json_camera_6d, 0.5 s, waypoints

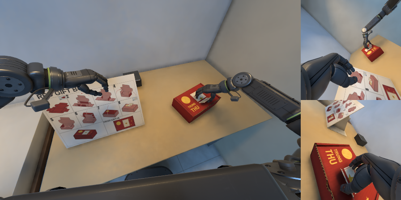R 311 -7 614, -5 60 80, -90 -38 23, 52, tips 13 7 104, 18 72 105, 4 72 105, -11 72 102, -23 74 92. L -175 -32 378, 27 42 87, -76 65 -7, 13, tips 12 -27 104, 17 -52 105, 4 -52 105, -10 -53 102, -23 -55 92. Base. Head -6 52. Camera 1360, 0 -61 -79
{"right": {"position": [0.311, -0.007, 0.614], "rotation": [-0.442, 0.705, -0.555, -0.895, -0.382, 0.229], "gripper": 0.052, "thumb": [0.013, 0.007, 0.104], "index": [0.018, 0.072, 0.105], "middle": [0.004, 0.072, 0.105], "ring": [-0.011, 0.072, 0.102], "little": [-0.023, 0.074, 0.092]}, "left": {"position": [-0.175, -0.032, 0.378], "rotation": [0.589, 0.638, -0.496, -0.760, 0.646, -0.072], "gripper": 0.013, "thumb": [0.012, -0.027, 0.104], "index": [0.017, -0.052, 0.105], "middle": [0.004, -0.052, 0.105], "ring": [-0.010, -0.053, 0.102], "little": [-0.023, -0.055, 0.092]}, "base": [0.000, 0.000, 0.000], "head": [-0.106, 0.908]}

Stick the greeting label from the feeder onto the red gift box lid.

{"right": {"position": [0.305, -0.022, 0.625], "rotation": [-0.443, 0.706, -0.553, -0.896, -0.329, 0.297], "gripper": 0.053, "thumb": [0.012, 0.007, 0.105], "index": [0.018, 0.072, 0.105], "middle": [0.004, 0.072, 0.105], "ring": [-0.011, 0.072, 0.102], "little": [-0.023, 0.074, 0.092]}, "left": {"position": [-0.175, -0.032, 0.378], "rotation": [0.589, 0.637, -0.497, -0.760, 0.647, -0.070], "gripper": 0.013, "thumb": [0.012, -0.027, 0.104], "index": [0.017, -0.052, 0.105], "middle": [0.004, -0.053, 0.105], "ring": [-0.011, -0.053, 0.103], "little": [-0.023, -0.055, 0.092]}, "base": [0.000, 0.000, 0.000], "head": [-0.109, 0.908]}
